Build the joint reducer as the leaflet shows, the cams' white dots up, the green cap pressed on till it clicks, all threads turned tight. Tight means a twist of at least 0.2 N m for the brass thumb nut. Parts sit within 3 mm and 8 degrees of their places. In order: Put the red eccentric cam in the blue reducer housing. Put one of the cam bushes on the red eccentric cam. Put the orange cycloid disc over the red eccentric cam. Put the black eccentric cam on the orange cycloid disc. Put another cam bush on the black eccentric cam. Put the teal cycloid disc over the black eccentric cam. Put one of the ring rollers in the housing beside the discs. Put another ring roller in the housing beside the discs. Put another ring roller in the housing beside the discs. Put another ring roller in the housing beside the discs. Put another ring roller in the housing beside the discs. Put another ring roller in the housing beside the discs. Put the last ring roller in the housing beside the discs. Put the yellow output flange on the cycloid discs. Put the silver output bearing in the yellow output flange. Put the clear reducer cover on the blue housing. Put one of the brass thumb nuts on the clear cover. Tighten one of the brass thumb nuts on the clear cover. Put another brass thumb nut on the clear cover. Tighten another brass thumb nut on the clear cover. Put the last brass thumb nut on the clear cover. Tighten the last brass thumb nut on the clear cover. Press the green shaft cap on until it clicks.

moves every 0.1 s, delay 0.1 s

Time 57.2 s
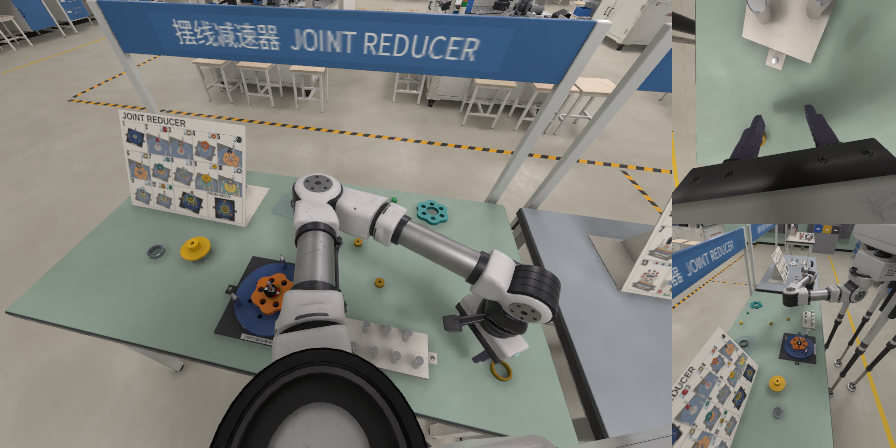C548 R572647291499600500470499595056e495586338 E491549

R533507475499526499500
R522509483499518499500
R511507492500509499500
hold
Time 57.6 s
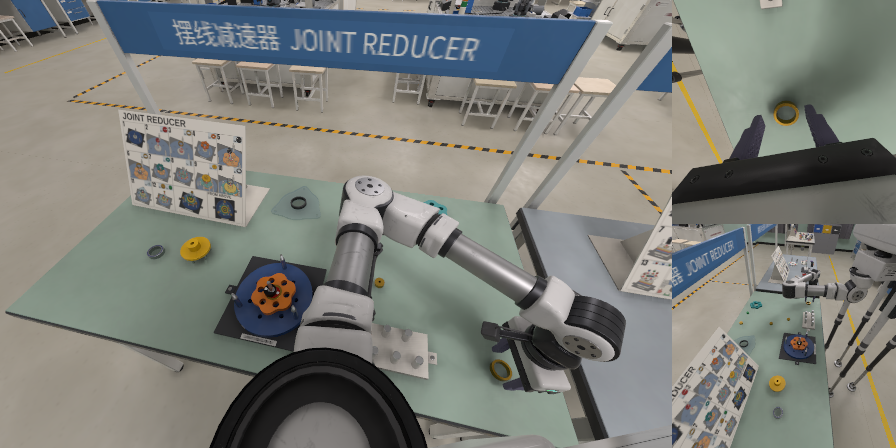C548 R587651281500600500511500599056e516587336 E491549

hold
hold
hold
hold
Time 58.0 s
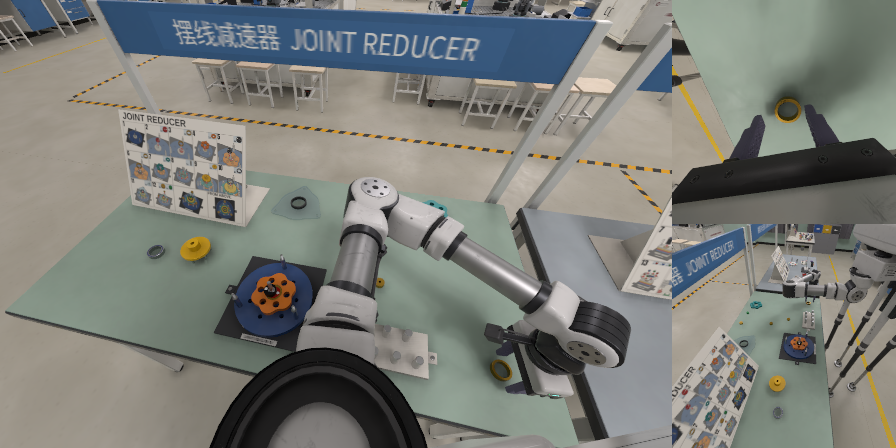C548 R587651280500600500511500599056e516587336 E491549

hold
R501504503
R501508505
R501509505
R501508502
R500508500
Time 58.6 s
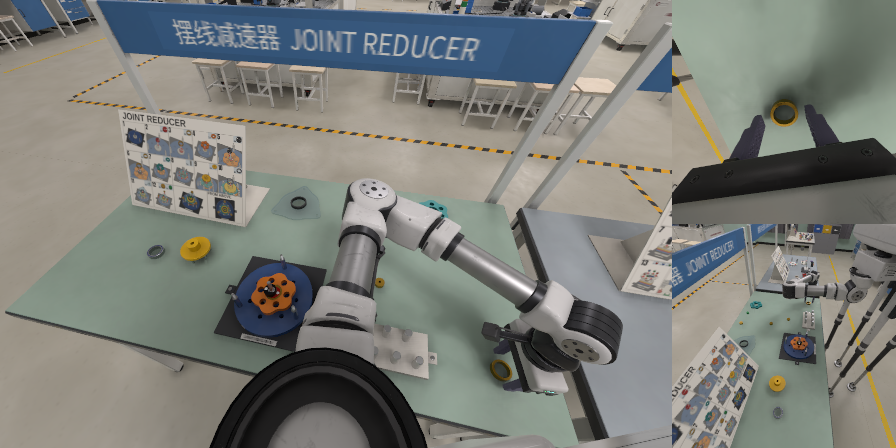C548 R588654282500600500511500599056e516589336 E491549

R500508499
hold
hold
hold
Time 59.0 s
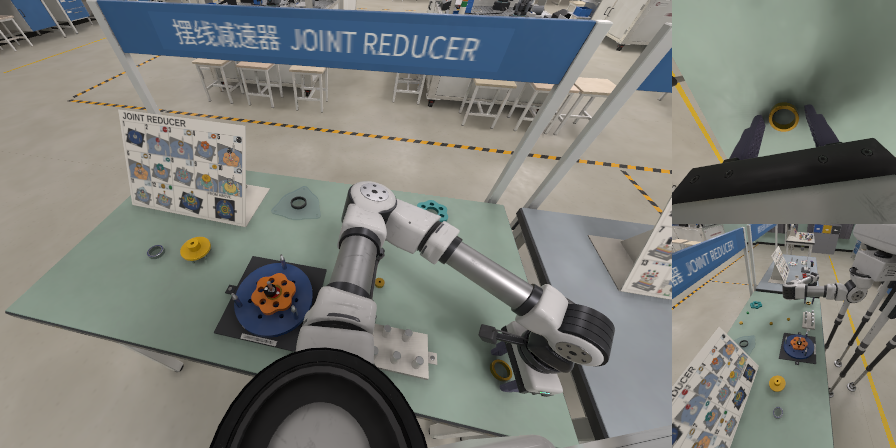C548 R588656282500600500511500599056e516590336 E491549

R500500500500500500460
R500500500500500500460
R500500500500500500460
R500500500500500500460
R500500500500500500461
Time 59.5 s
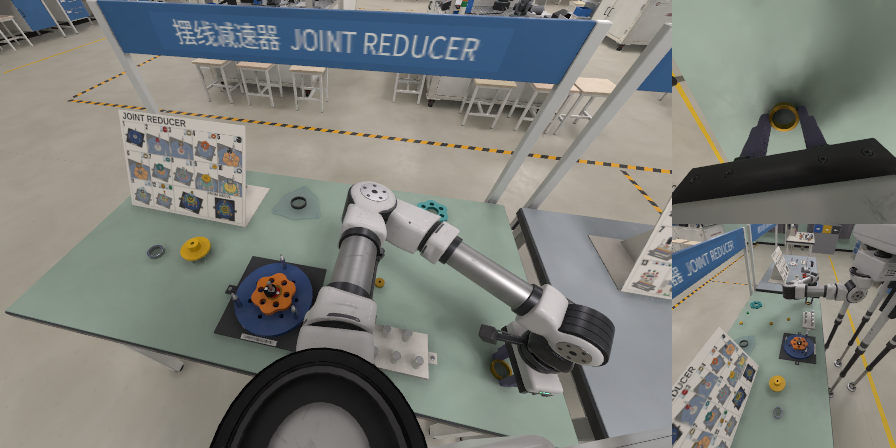C548 R588656282500600500511500599038e516590336 E491549

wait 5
R497493503500501500500
R492487507500503500500
R481486514499506500500
R470489522499509500500
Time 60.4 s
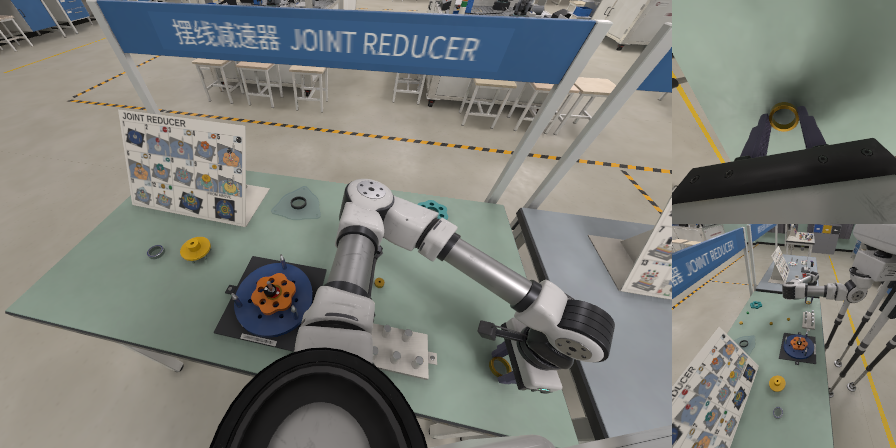C548 R585653284500600500514500599038e510587337 E491549

R461491527500511501500e448493504
R457491529500513501500
R455491529500514501500
R454491528500514500500
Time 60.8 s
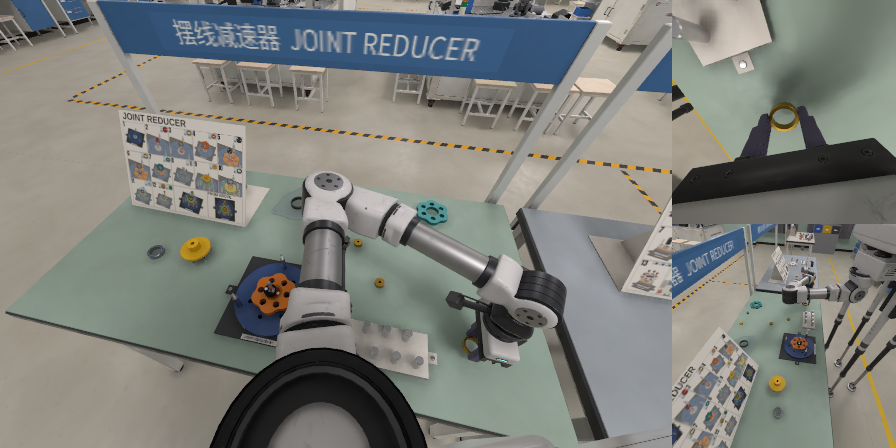C548 R571650293500600500529500596038e493585338 E491549

R453491526500514500500
R452491525500514500500
R451491524500514500500
R450491522499514499500
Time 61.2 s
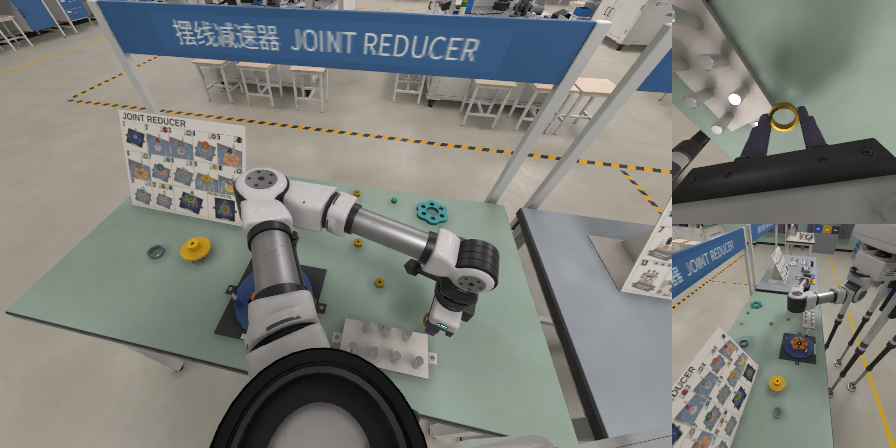C548 R549645306501600500550500587038e458578328 E491549

R450491520498514499500
R449491519498514499500e444495457
R449491517499514499500e448497453
R448492515499515499500
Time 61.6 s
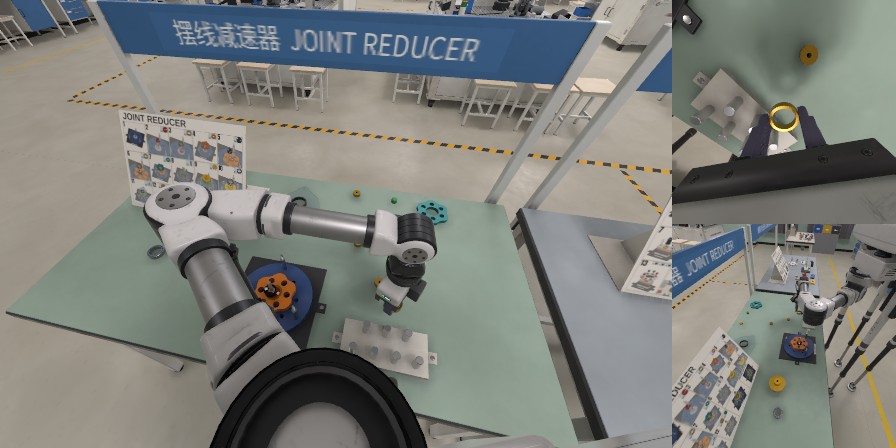C548 R528642314503600497566500575038e433576310 E491549

R448491513499515499500
R447490513498514500500
R447491511498514500500
R447492509498514499500
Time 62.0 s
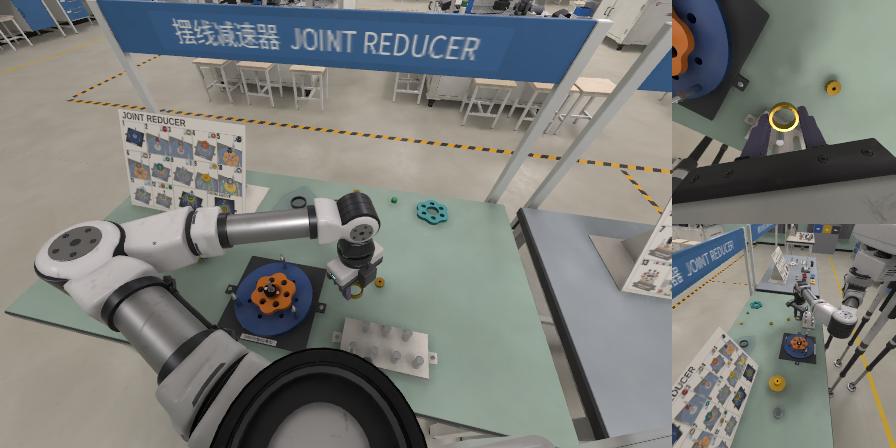C548 R506637320504600494580500559038e418574288 E491549

R447491507498514499500
R447491505498514500500
R446491504498514500500
R447492503498514500500
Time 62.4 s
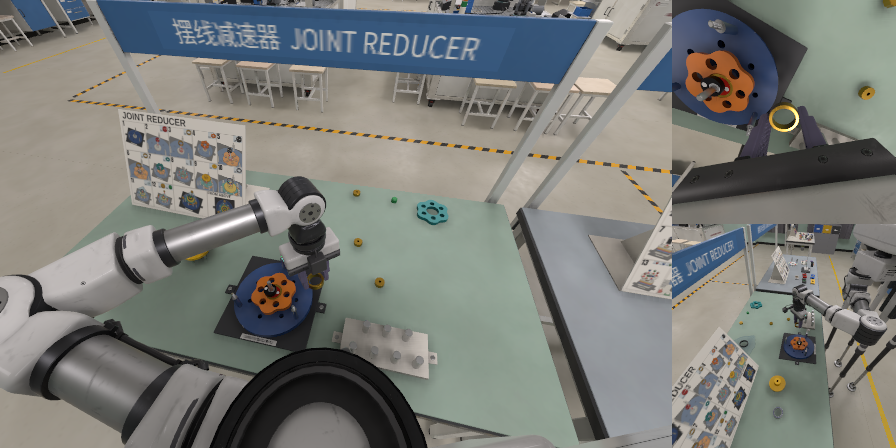C548 R483633322504599491591500542038e410573268 E491549

R451494501498513500500
R457498499498511500500
R470506499498508500500
R484514500
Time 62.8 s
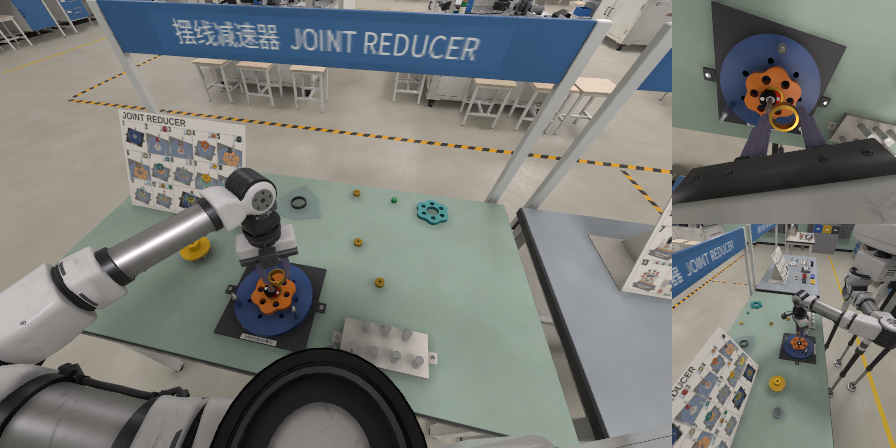C548 R465632322504599488596500527038e409573258 E491549

R494522501499502500500
R498526501
R500518500
hold
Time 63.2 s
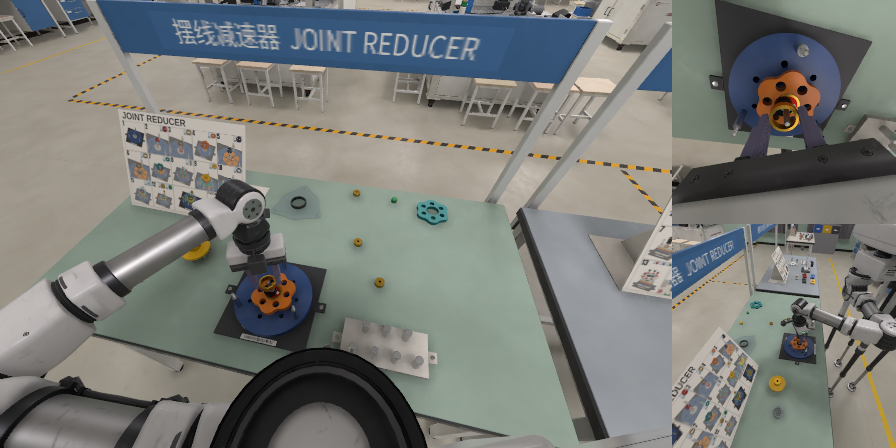C548 R461641322504599486597500523038e408578256 E491549

hold
hold
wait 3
R500501500
R499503500500500499500
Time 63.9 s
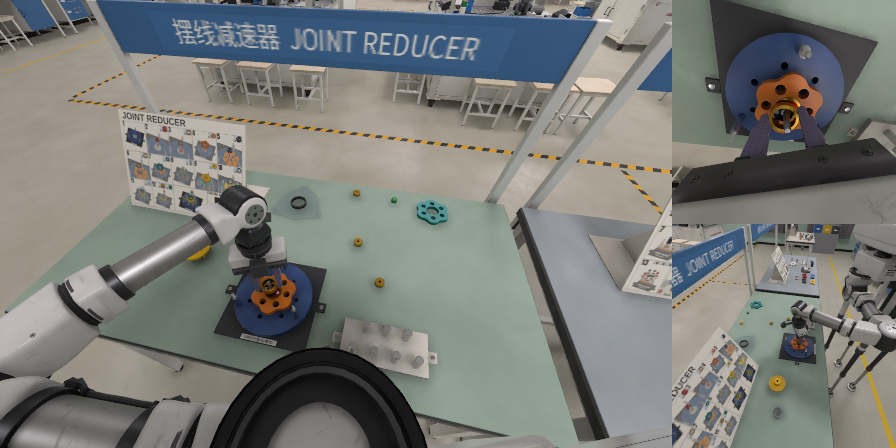C548 R461641322503599486597500523038e408578256 E491549

R499504500
R500503499
R500502499
R500502498
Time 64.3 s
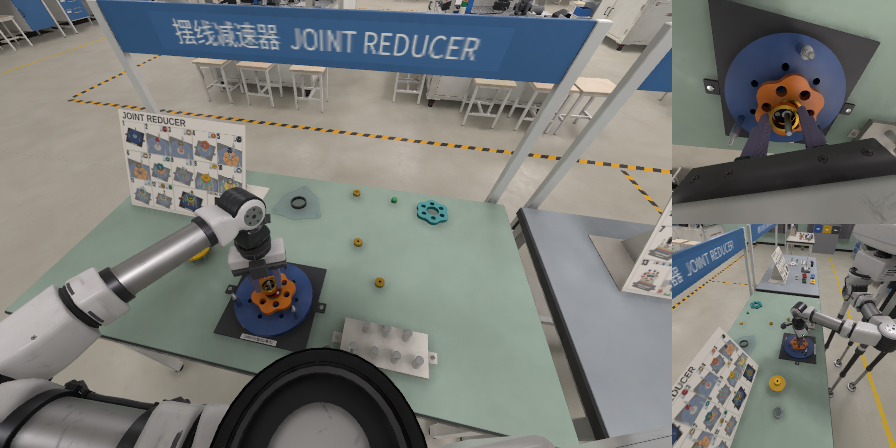C548 R461643322504599486597499523038e408579255 E491549

hold
R501502499501500500500
R501502499503500500500
R500503500505500501500
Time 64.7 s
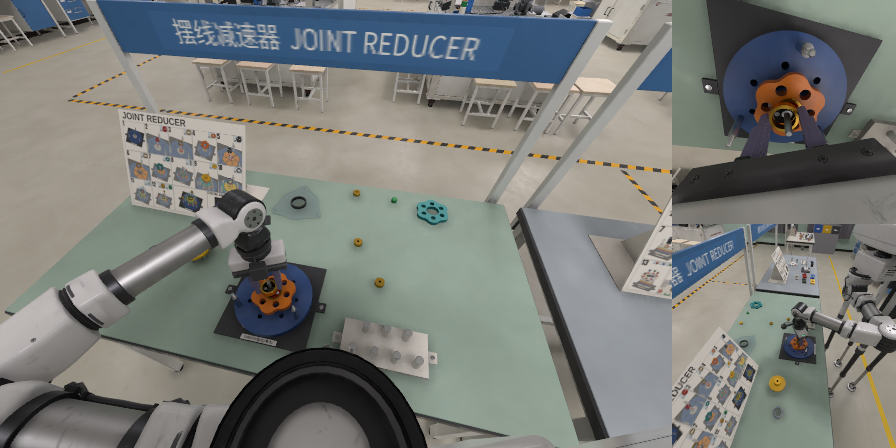C548 R461643322504599487597499523038e408579255 E491549

R499504500507500502500
R500504500508500502500e500508487
R500504500507500501500e501509489
R500504500504500501500e500503494
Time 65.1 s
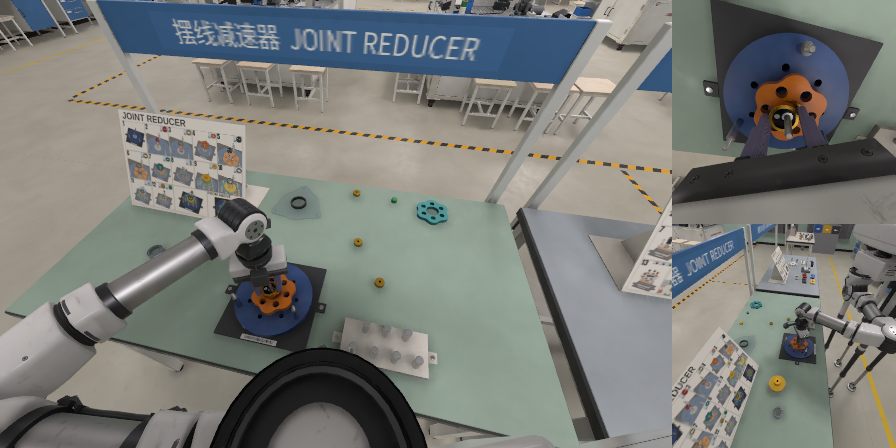C548 R461646322502600497597499523038e408583249 E491549

R500504500
hold
hold
R500501501501499500510
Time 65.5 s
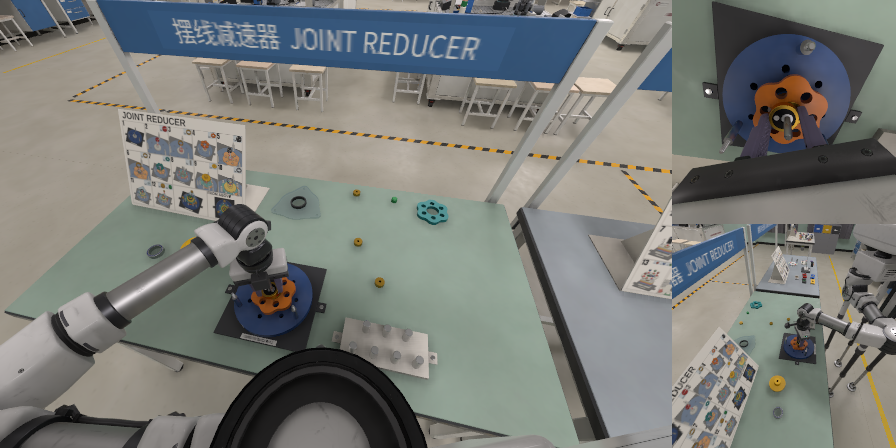C548 R461646322501600499597499523038e408582249 E491549

hold
R500501500500500500500
hold
hold
